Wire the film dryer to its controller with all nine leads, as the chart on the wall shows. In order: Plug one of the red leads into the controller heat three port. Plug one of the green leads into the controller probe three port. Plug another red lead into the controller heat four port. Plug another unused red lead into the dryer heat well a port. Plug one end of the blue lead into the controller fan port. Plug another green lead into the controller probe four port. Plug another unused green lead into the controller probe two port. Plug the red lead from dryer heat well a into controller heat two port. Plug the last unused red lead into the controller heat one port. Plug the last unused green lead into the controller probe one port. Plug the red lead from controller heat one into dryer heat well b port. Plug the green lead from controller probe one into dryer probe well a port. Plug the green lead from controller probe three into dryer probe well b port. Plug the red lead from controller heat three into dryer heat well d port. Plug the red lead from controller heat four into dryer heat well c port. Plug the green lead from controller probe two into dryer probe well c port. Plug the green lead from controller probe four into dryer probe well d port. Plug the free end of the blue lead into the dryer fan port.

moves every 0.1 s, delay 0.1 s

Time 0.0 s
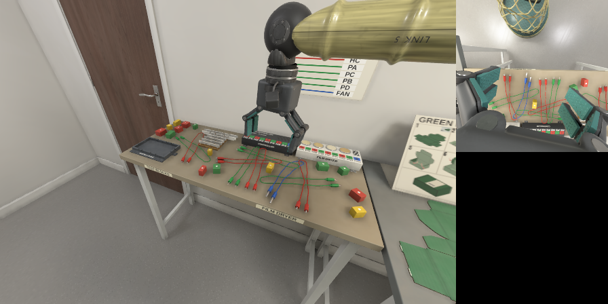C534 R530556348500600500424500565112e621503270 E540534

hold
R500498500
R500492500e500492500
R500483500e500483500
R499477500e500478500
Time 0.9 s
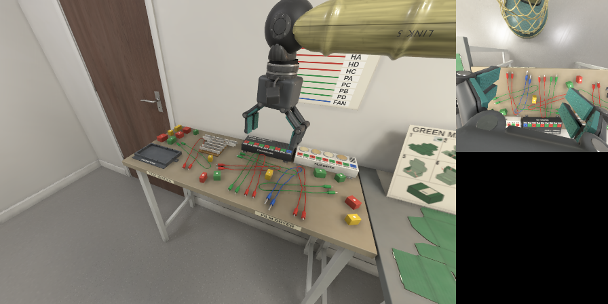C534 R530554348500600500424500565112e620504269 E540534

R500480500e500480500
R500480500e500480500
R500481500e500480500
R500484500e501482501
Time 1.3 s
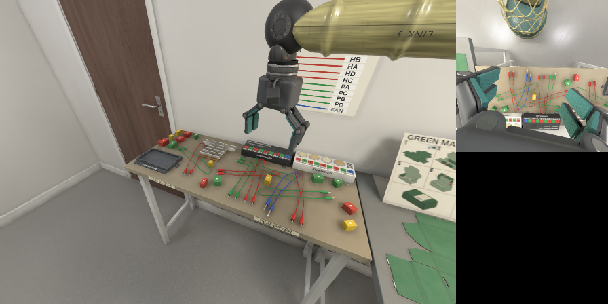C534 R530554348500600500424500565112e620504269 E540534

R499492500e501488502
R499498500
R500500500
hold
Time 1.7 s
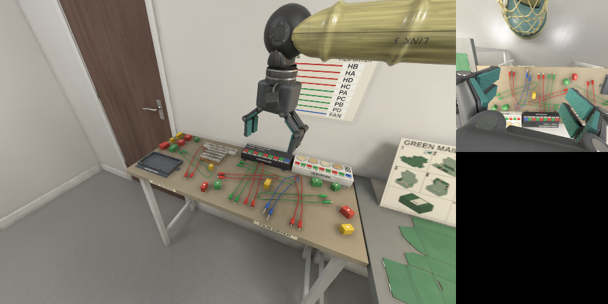C534 R530556348500600500424500565112e621503270 E540534

hold
hold
B500500502
B500500507
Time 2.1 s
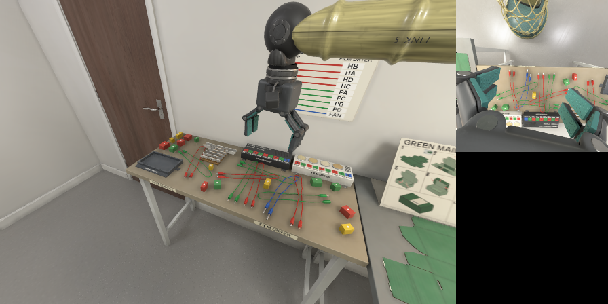C534 R530556348500600500424500565112e621503270 E540534

B500500514
B500500522
B500500529
R499500501 B500500534
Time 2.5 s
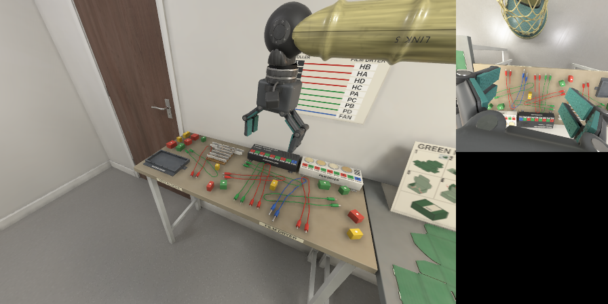C534 R530556348500600500424500565112e621503268 E540534

B500500540
R499500500 B500500547
B500500553
B500500558
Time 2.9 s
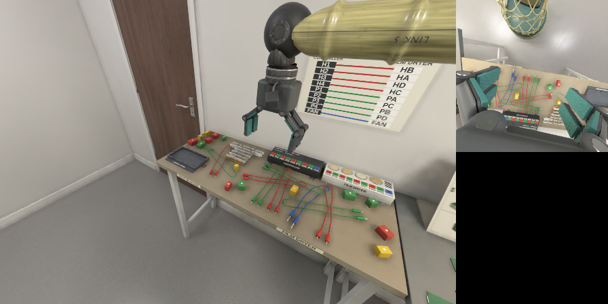C534 R530556348500600500424500565112e621503267 E540534

R499500500 B500500563
B500500567
B500500571
R499499500 B500500575
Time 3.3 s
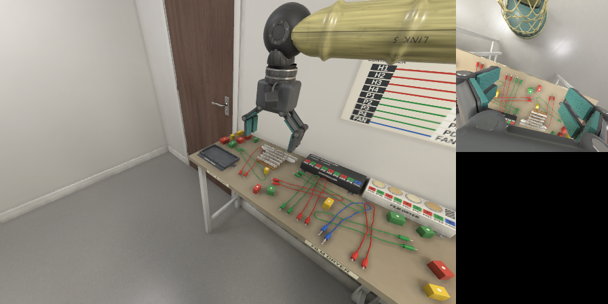C534 R530556348500600500424500565112e622503267 E540534

B500500578
R499500500 B500500580
R499500500 B500500582
B500500584
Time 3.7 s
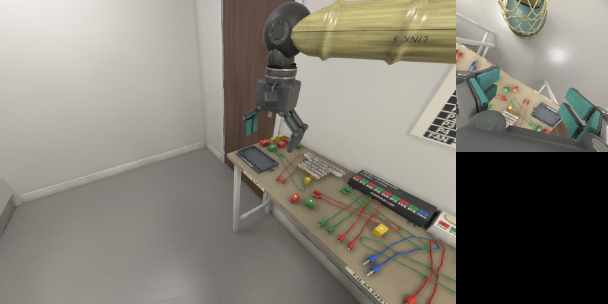C534 R529556348500600500424500565112e620503270 E540534

B500500585
B500500585
B500500584
B500500583
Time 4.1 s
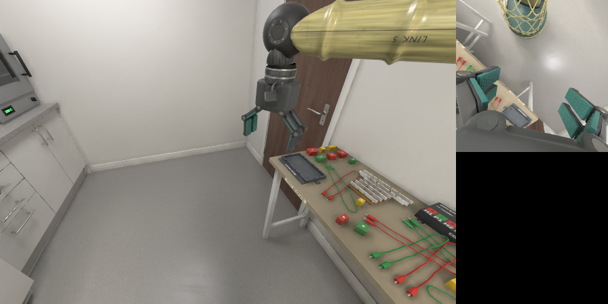C534 R529556348500600500424501565112e622503266 E540534

B500500582
B500500580
B500500577
B500500574
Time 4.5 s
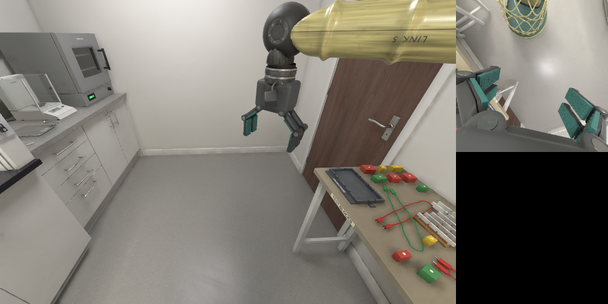C534 R529556348501600500424501565112e620503270 E540534

B500500571
B500500566
B500500562
B500500557
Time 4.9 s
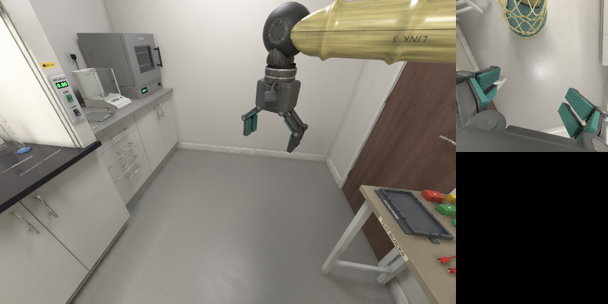C534 R529556348501600500424501565112e621503267 E540534

B500500551
R501500499 B500500546
B500500540
B500500533
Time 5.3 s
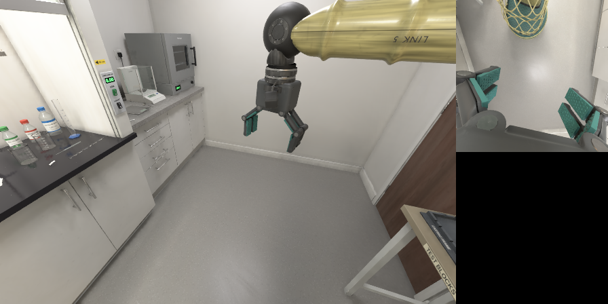C534 R530556348501600500424501565112e621503268 E540534

B500500527
B500500520
B500500513
R501500500 B500500506
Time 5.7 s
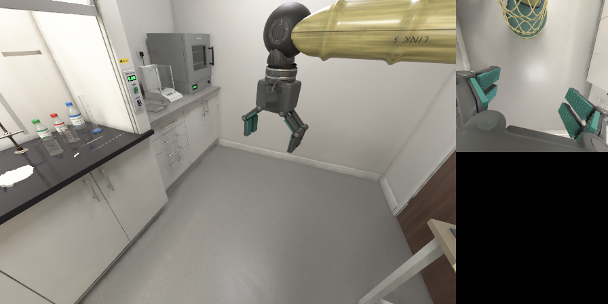C534 R530556348501600500424501565112e621503269 E540534

B504500502
B515500500
R501500501 B528500500
B539500500
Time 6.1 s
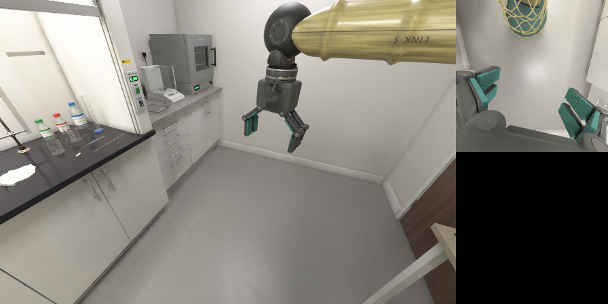C534 R530556348501600500424500565112e621503270 E540534

B549500500
B556500500
B560500501
B560500501
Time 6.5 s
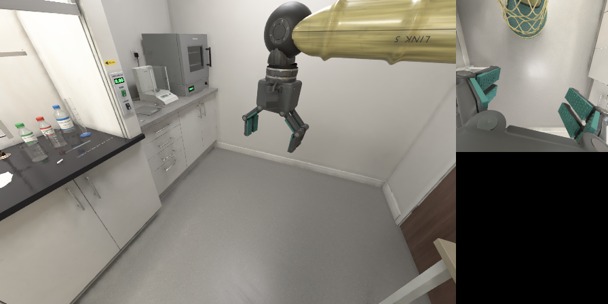C534 R530556348501600500424500565112e619503268 E540534

B557500501
B551500501
B542500501
B531500500
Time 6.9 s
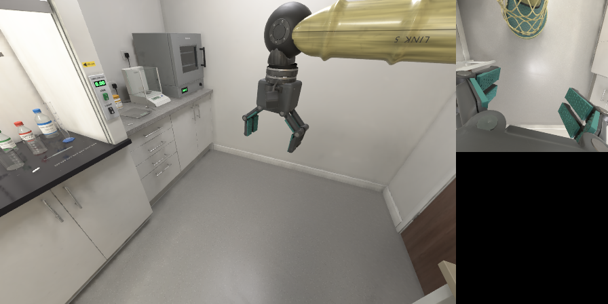C534 R530556348500600500424500565112e620503269 E540534

B518500500
B507500499
B501500493
B499500485
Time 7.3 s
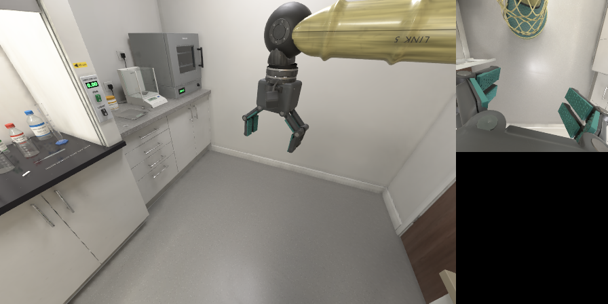C534 R530556348500600500424500565112e621503270 E540534

B499500476
R502500500 B499500468
R501500499 B499500460
B500500452
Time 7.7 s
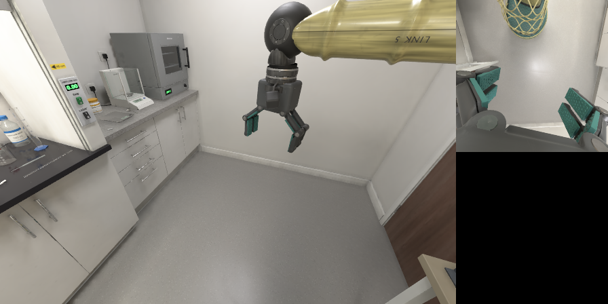C534 R530556348500600500424501565112e621503270 E540534

B500500445
R501500500 B500500440
B500500434
B500500429
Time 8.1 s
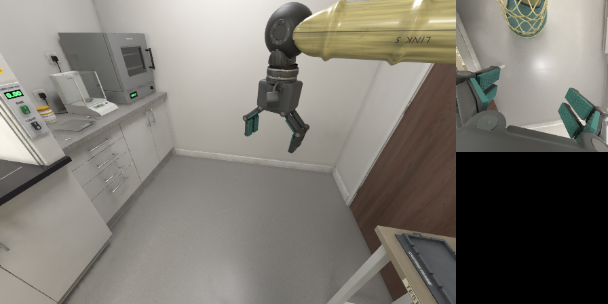C534 R530556348500600500424500565112e621503270 E540534

B500500425
B500500421
B500500419
R500499499 B500500419
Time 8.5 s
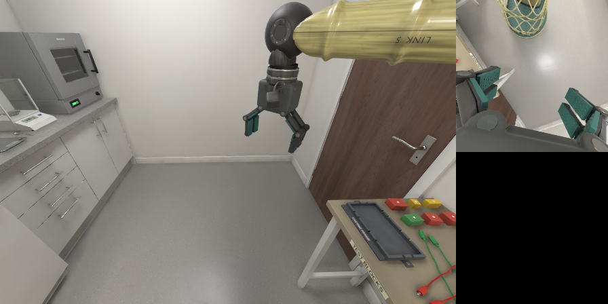C534 R530556348500600500424500565112e619503273 E540534

B500500418
R500500500 B500500417
B500500419
B500500421
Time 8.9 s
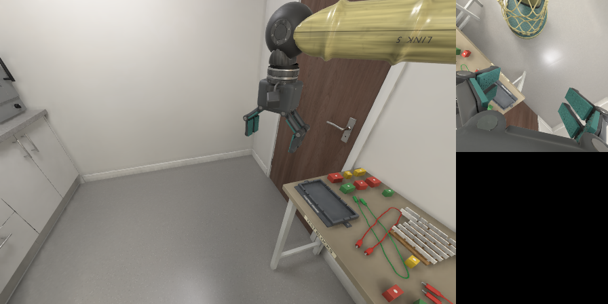C534 R530556348500600500424500565112e619503274 E540534

B500500424
B500500428
B500500433
B500500438
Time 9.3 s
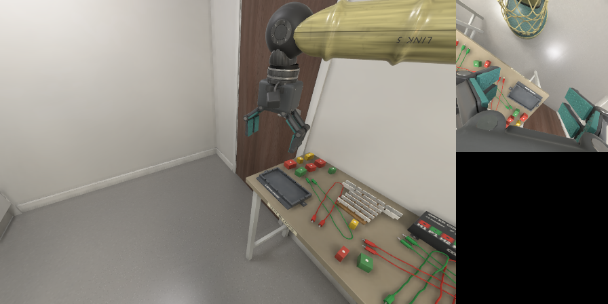C534 R530556348500600500424500565112e620504273 E540534

B500500444
B500500451
R498500500 B500500459
B500500466
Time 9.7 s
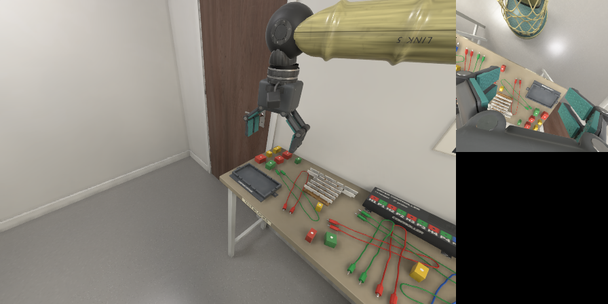C534 R530556348500600500424500565112e620504272 E540534

B500500474
B500500482
R499500501 B500500491
hold
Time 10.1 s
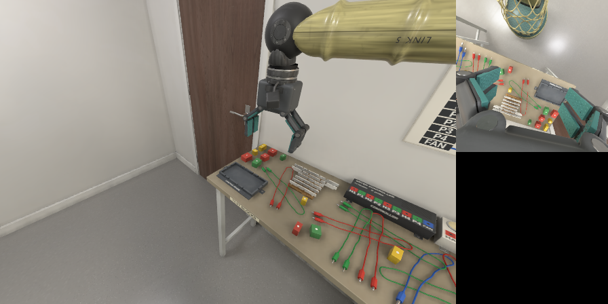C534 R530556348500600500424500565112e621503270 E540534

hold
hold
hold
E497500
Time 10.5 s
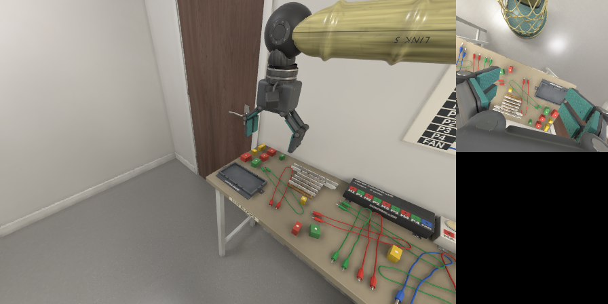C534 R530556348500600500424500565112e621503270 E540534

E481501
E452504
E418506
E387508
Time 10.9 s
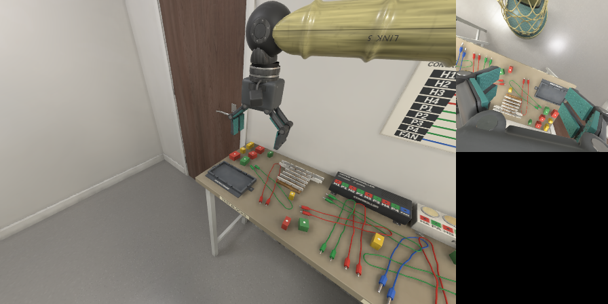C534 R510556351500600500414500552112e612503289 E531535

E368509
E362510
E370510
E393508
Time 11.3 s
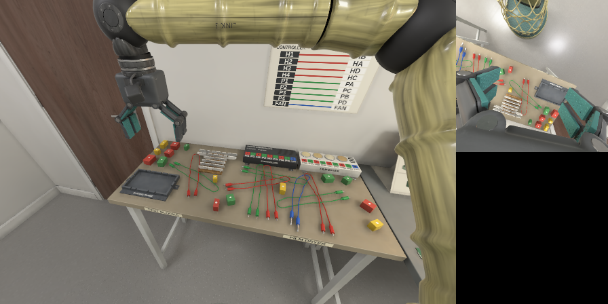C537 R441555337500600500400500497112e561502340 E498537

R500500500 E426505
hold
hold
hold
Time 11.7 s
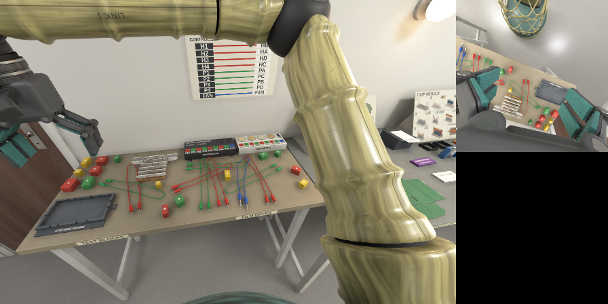C538 R417555319500600500404500473112e532502352 E484538

hold
hold
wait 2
R507505504500501500460
R514511509500503500460
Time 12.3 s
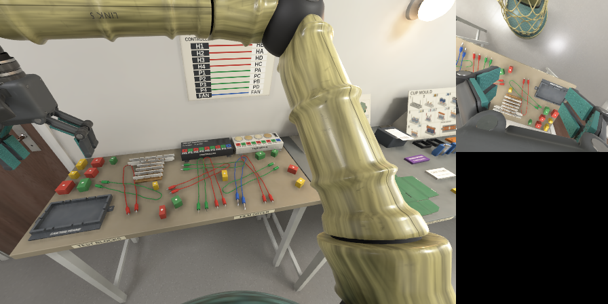C538 R416555318500600500404500472112e530502352 E483538

R522518515500509500460
R527523518500516500460
R529524519500525500460
R530524519500532500469
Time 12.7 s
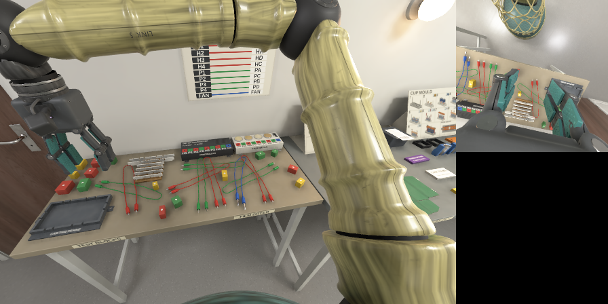C538 R428565326500600500400500496048e544504355 E483538

R529523518500535500500
R528522518501536500500
R527522518501536499500
R527522517500536499500
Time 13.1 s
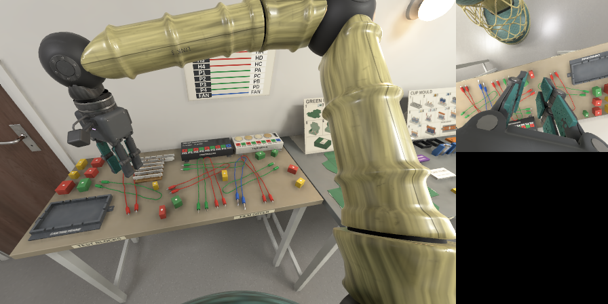C538 R440575334501600501412500548029e557501354 E483538

R527521517500536500500
R527521518500536500500
R527522517500536499500
R526522517500536499500
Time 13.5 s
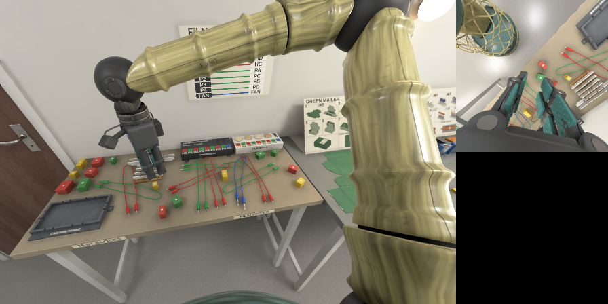C538 R451584340501600500444500583029e565500352 E483538

R526522517501536499500
R526521517501536499500
R526521517500536500500
R526522517500536500500
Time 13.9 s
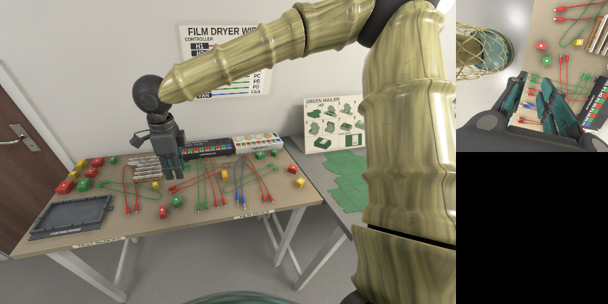C538 R464595349502600499502501600029e576497348 E483538

R527523518500536499500
R526523517500535499500
R526522517500536499500
R526522516500536499500
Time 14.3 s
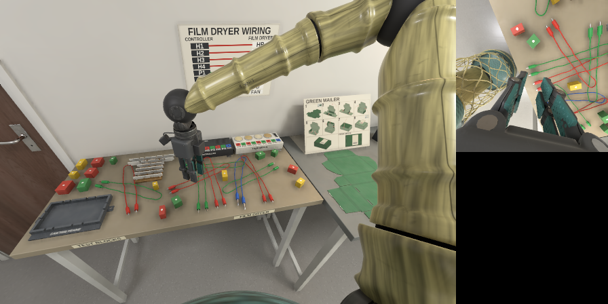C538 R475605356502600498554501584029e582496345 E483538

R525524516500536500500
R525525517501535500500
R528529518500533499500
R529534518500529499500
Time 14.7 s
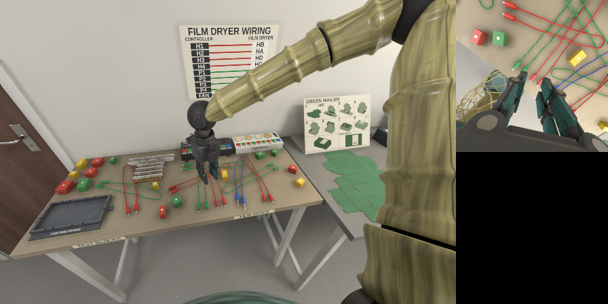C538 R485615363501600497586501551029e585496344 E483538

R524536515500520499500
R515533510500510500500
R507527505501503500500
R502521502
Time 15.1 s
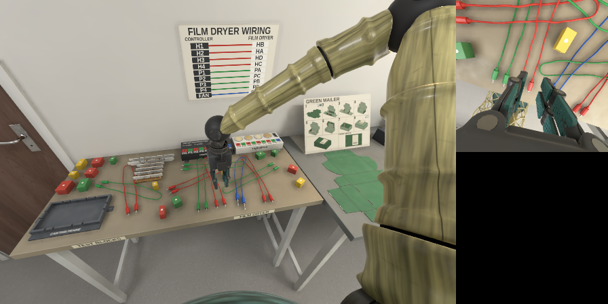C538 R495631368501600496596501527029e587500347 E483538

R500513500
R499507500
hold
R500501499
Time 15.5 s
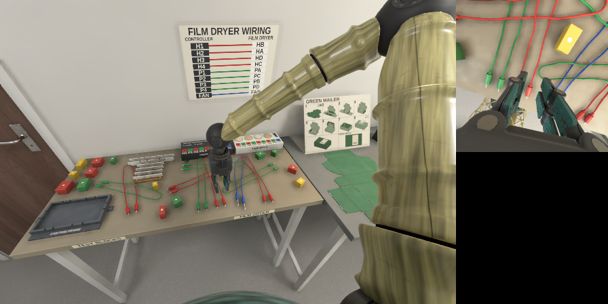C538 R495635369501600497596500527029e585501349 E483538

R499500499
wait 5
R500500500
hold
hold
R501504499500500500489
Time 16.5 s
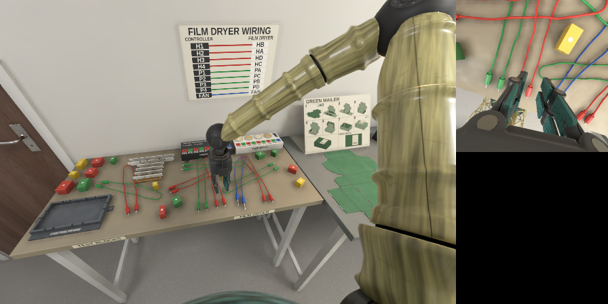C538 R495635369501600497596500527029e585502349 E483538

R501508497
R502512496
R503514495
R503515495
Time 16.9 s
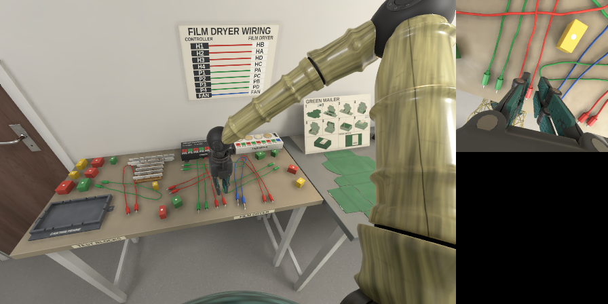C538 R495639367501600497596500527018e583503350 E483538

R502515495e491502504
R501513495
R501510496
R501507497
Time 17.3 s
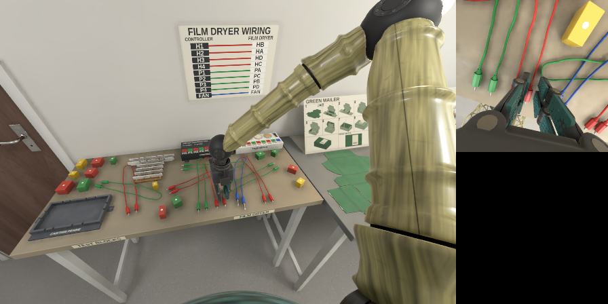C538 R496645365501600497596500527018e581504352 E483538

R501505498
hold
hold
hold
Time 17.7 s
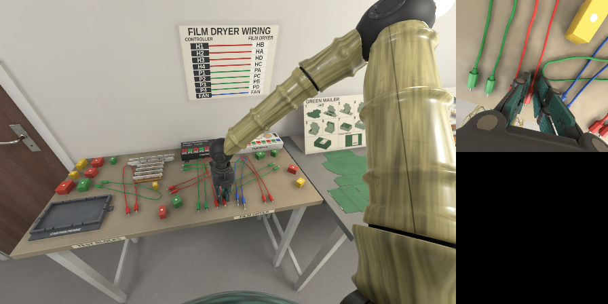C538 R497647365501600497596500527018e580504352 E483538

R500500500499500500482
hold
hold
hold
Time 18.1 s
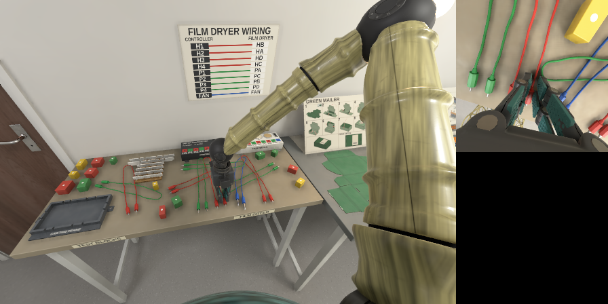C538 R497647365501600496596500527013e580505353 E483538

hold
hold
hold
R499492500
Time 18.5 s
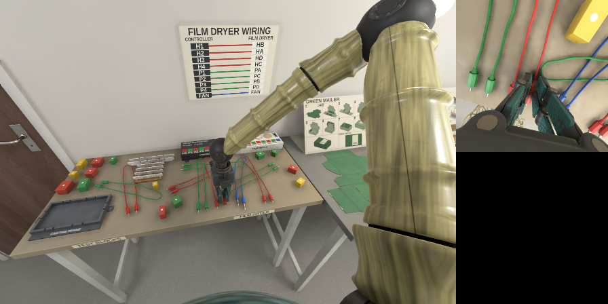C538 R497647365501600496596500527013e580505353 E483538

R499482500501500500500
R499473500506500501500
R497469501511500503500
R495471502515500504500
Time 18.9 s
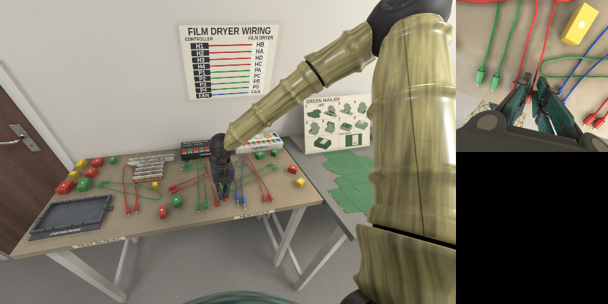C538 R496639365499600502596500527013e582497345 E483538

R494476504517500504500
R493479504517500505500
R492480504517500505500
R491480505518500505500
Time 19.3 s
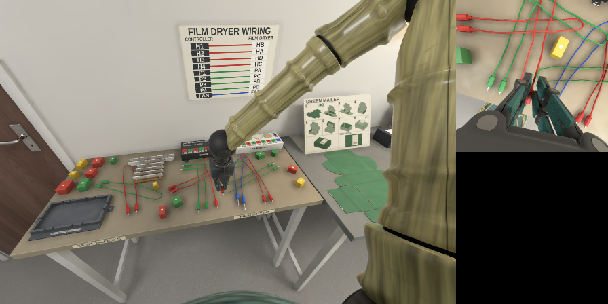C538 R494628367492596527596500527013e577483334 E483538

R490482506518501504500
R488484506517502504500
R486486507517503505500
R484489508518503505500
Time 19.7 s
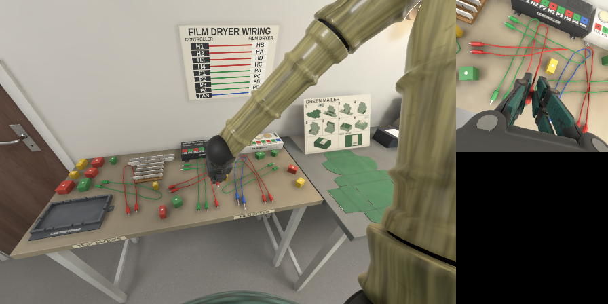C538 R490621370488587548597499526013e572479330 E483538

R483492510518504504500
R481495510518504504500
R481498510518504504500
R484500513519504503500
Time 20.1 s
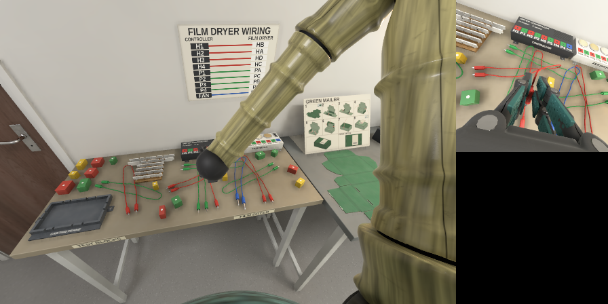C538 R482617373486570570598500520013e565482336 E483538

R487500516519504503500
R489501518518504503500
R492501520518504502500e460518515
R494501521519504502500e458519513
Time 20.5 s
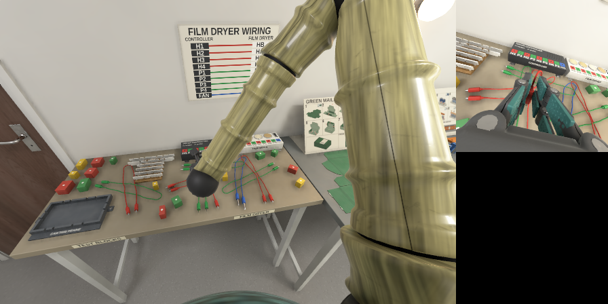C538 R476617380487549586599500515013e550489344 E483538

R495501520519505502500e460521513
R497501521519505501500e462523513
R499501523518505501500e464524512
R501502530517506501500e469525512
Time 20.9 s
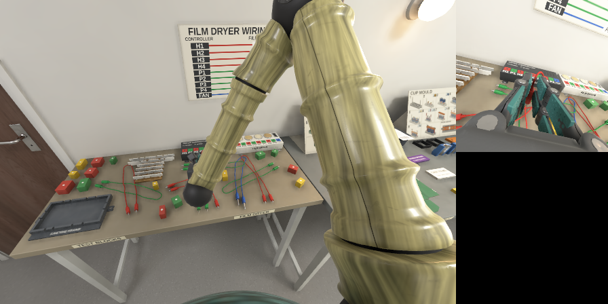C538 R474617389492523597600500509013e533497349 E483538

R502503537515508500500e475526512
R501505545509509499500e486522512
R501506551503509500500e497517511
R501508553500506500500e504516511
